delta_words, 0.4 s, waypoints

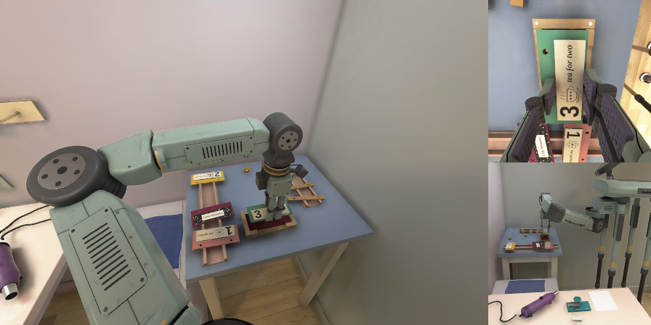R 78 422 338, 0 100 0, 24 0 -97, 33. Base. Camera 499, 0 60 80, 100 0 0

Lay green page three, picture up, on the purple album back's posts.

R down 12 close 8 B500500500
